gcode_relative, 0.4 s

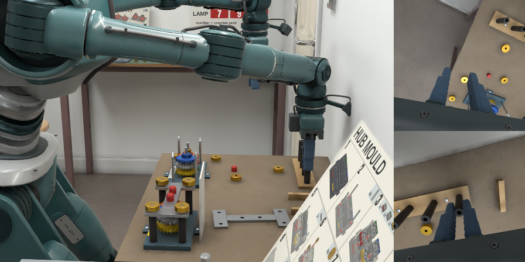R 575 -10 55, 0 0 -100, -15 -99 0, 13. L 490 226 191, 1 0 -100, 2 -100 0, 28. Base. Camera 248 -1188 485, 6 96 -28, 100 -7 -1

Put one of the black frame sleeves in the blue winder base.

T1 G91 G1 X-9.0 Y0.7 Z55.0 A0.0 B0.0 C0.0 S0.0
